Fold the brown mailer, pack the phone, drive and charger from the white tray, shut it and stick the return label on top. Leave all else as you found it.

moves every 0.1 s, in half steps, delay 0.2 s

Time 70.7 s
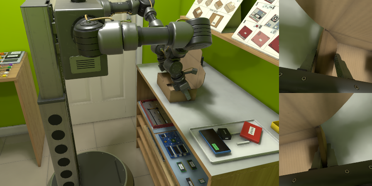C529 R570652510547588511523500403009e556553457 L557650559546588508524496403047e513553603

L497502516
L497500516498500501480
L497500518
L497502516501500502490
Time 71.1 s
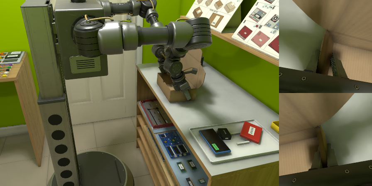C529 R570652510547588511523500403009e556553457 L556651561547588510524499403025e514553603

L497504511503498501490
L500504506504498501491
L499504504504500501491
L499504504503500501492
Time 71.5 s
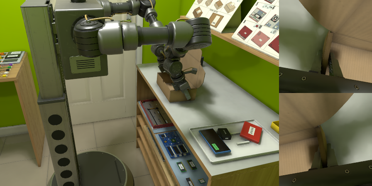C529 R570652510547588511523500403009e556553458 L556650563547588510524498403016e513552605

L502504499501500502495
L502504499501498502495
hold
hold
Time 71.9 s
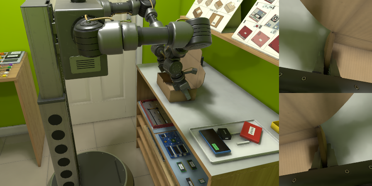C529 R570652510547588511523500403009e556553457 L556650564546588511524500403009e513552604

hold
L502512499499498496507
L502518499500498494500
L503524501501500491500
L504530501503500491500
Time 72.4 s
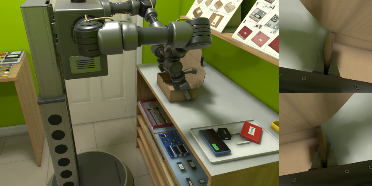C529 R570652510548587511523500403009e556553458 L556651563547587511524500403009e513553604

L507534502503498491507
L504538501501498491500
hold
hold
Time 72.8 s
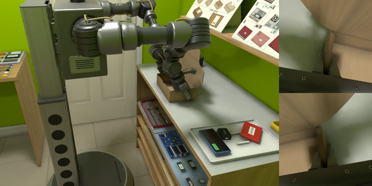C529 R570652510548587511524500403009e556553458 L556652563552585513524500403010e513555604

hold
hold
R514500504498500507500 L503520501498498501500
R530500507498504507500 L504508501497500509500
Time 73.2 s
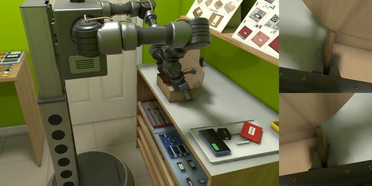C529 R570652510548587511524500403009e556554458 L556652563552585513524500403010e513555604

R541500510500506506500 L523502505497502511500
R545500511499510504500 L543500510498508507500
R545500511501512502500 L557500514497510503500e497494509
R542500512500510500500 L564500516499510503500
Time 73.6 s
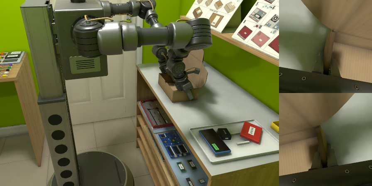C529 R576652511546588510522500403011e556553457 L560652564547588512524500403010e513554604

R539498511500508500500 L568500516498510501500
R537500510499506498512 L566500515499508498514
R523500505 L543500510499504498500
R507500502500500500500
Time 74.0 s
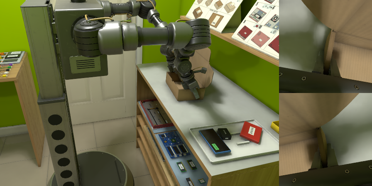C529 R584652513546588508516500401009e556554459 L573652567546588507517499401010e513554605

L502500499
R495492497 L495492497
R475456495501500502500 L477460495501500502500
R455418489499498504504e499428484 L456422495500502506504
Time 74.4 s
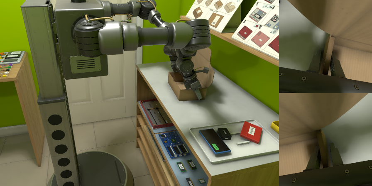C529 R585652513546588507516500401024e556554459 L575652568547588507516499401024e513554604

R451400465494486508500 L445402511500510508500
R461410437491472511503 L442408535502522512504
R487438404486454517500 L456436573506542519500e442434577
R507462381486438521507 L470460599507558523500e435450581
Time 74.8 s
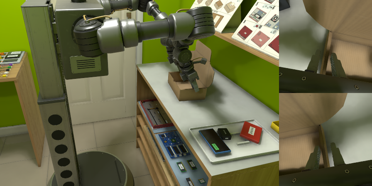C529 R576635507541591509525498403031e556540450 L566636570543590505509501400032e508541612

R514482366484430522500 L489474604505572517500e433470580
R513490362483428518512 L503476589500578506503e439482567
R509502363483428514500 L522476558494582494500e454502552
R506510364483428512512e469514386 L539478530486582483500
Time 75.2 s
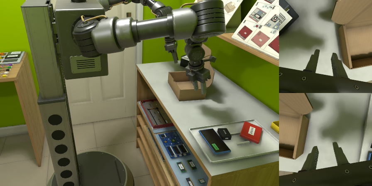C529 R578630479522597513570494429050e553533420 L563628591531594488458503410035e496534627

R507520362482426510500e468524397 L553482509481582474500
R508524359484426509512e466524410 L560484496480580471500
R509522361483428507500e468528424 L566484483481566474500
R506520360483428507512e470526436 L566488477486552481500
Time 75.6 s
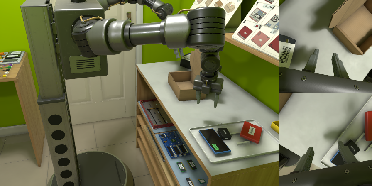C529 R579633455510599511594494466075e546536399 L572625592532587462420503440035e492538632

R506520360483426507500e469526443 L545492482492530488500
R507520368483432507500e477522459 L518498490
R503512415489456505500
R498502467494480502500
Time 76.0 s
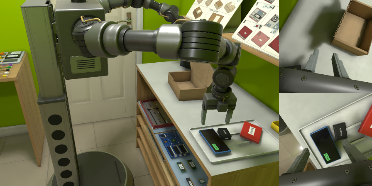C529 R581637427501600503599498514087e540542386 L581623589529581449408508461035e498543626

hold
hold
hold
hold
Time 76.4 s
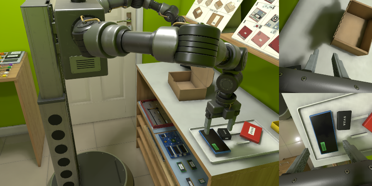C529 R580637423500600501597500523087e539542385 L581623589529581449409508460035e498542626

hold
R498498501
hold
L499500498
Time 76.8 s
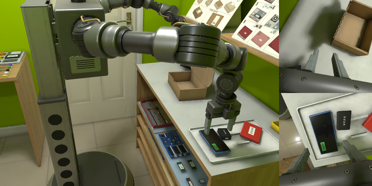C529 R580637423500600501597500523087e539542385 L581623589529581449409508460035e498542626

hold
hold
hold
R499528498
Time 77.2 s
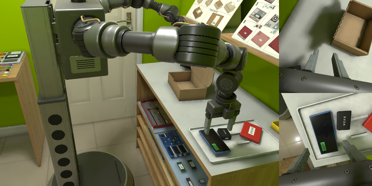C529 R580637423500600501597499523087e539542385 L581623589529581449409508460035e498542626

R501556496
R501572491
R503568491
R501556496
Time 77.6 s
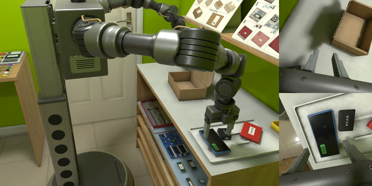C529 R580646422500600500597500523087e540547386 L581623589529581449409508460035e498542626

R499538498
R500520500
hold
hold
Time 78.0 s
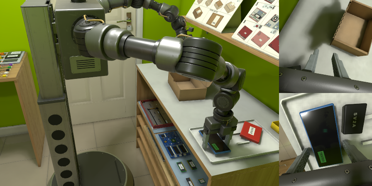C529 R581655421500600500597500523087e541552387 L581623589529581449409508460035e498542626

R500498500500500500460
R498498501500500500460
R498500501500500500460
R500500500500500500460
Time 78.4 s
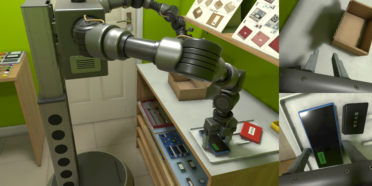C529 R581655421500600500597500523071e541552387 L581623589529581449409508460035e498542626

R500500500500500500490
R500500500500500500490
R500496500500500500490
R500482500
R500464500
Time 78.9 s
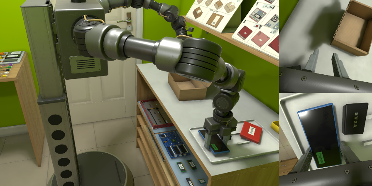C529 R580655421500600500597500523067e541552387 L581623589529581449409508460035e498542626

R498446501
R498440501
R500458500
R500482500
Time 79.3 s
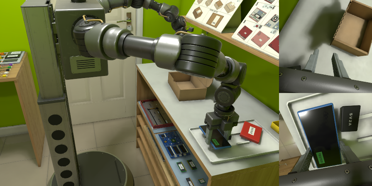C529 R580646421501600501597499523067e540547385 L581623589529581449409508460035e498542626

hold
hold
hold
R495478550500500500504e517484528
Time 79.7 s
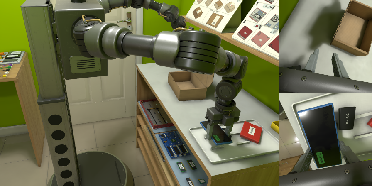C529 R581644421500600500597500523067e540546385 L581623589529581449409508460035e498542626

R489458600500502500500e532472555
R486450630500502500500e540468573
R485458633e540476580
R486470634500504500500e541484590
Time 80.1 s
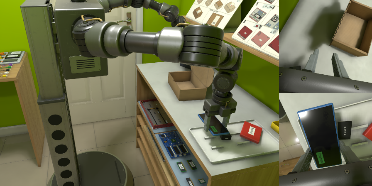C529 R579638436500600500598500522068e544542394 L581623589529581449409508460035e499542626

R485484633e539492597
R486492634503504501500e535496604
R486494636e530496614
R486494636500502500500
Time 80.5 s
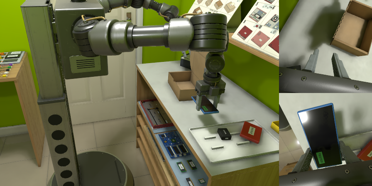C529 R576634463500600500598500520068e552539413 L581623589529581449409508460035e498542626

R484494637500502500500
R484496637
R485498633502502499500
R486498634
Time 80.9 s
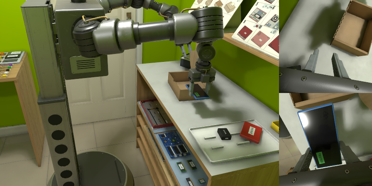C529 R574633491500600500598500518068e556540437 L581623589529581449409508460035e498542626

R484498637
R484498637
R486504630
R491530599
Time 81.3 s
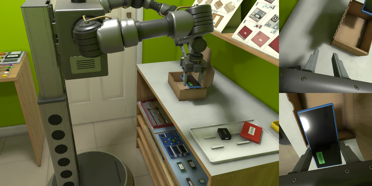C529 R571633518500600500599500517068e554542464 L581623589529581449409508460035e498542626

R497560564
R505584530
R509592508
R508578498
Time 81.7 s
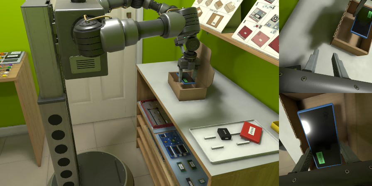C529 R570645534500600500598500517068e548551481 L581623589529581449409508460035e498542626

R503554497499502498513
R501526497
R500510500500500500500
hold
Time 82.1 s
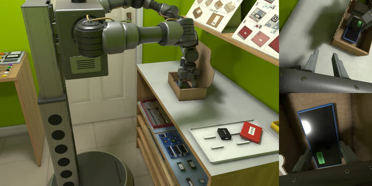C529 R571655533500600500599500516077e547559483 L581623589529581449409508460035e498542626

R499500498 L500500500
hold
hold
hold
